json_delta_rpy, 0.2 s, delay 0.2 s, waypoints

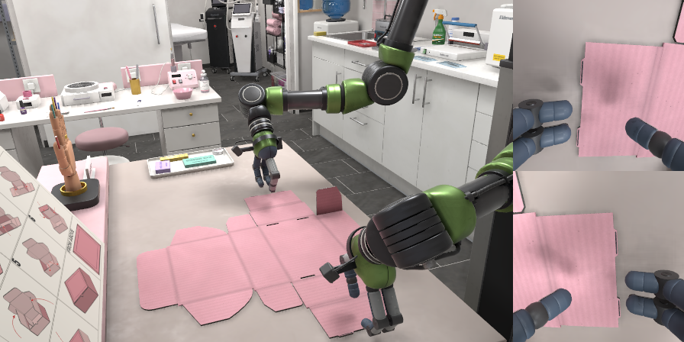R 499 -248 25, -1 16 -99, 1 -99 -16, 45, tips 0 -32 129, 12 31 131, -12 31 131. L 498 250 25, 0 -16 -99, 1 -99 16, 45, tips 0 32 129, 12 -30 130, -12 -31 131. Base. Camera 799 764 527, -24 -89 -39, -96 28 -5

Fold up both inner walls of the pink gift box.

{"right": {"position": {"x": -1.1, "y": 2.7, "z": -22.3}, "thumb": {"thumb_x": 0.0, "thumb_y": 0.6, "thumb_z": 0.6}, "index": {"index_x": 0.0, "index_y": -0.4, "index_z": -0.1}, "middle": {"middle_x": 0.0, "middle_y": 0.2, "middle_z": 0.0}}, "left": {"position": {"x": 0.1, "y": -0.8, "z": -21.3}, "rotation": {"roll": -0.3, "pitch": -0.2, "yaw": 0.0}, "thumb": {"thumb_x": 0.0, "thumb_y": 0.5, "thumb_z": 0.2}, "index": {"index_x": 0.0, "index_y": -0.3, "index_z": 0.1}, "middle": {"middle_x": 0.0, "middle_y": 0.2, "middle_z": 0.0}}, "base": {"forward": -0.3, "left": -0.1, "turn_left": 0.0}}
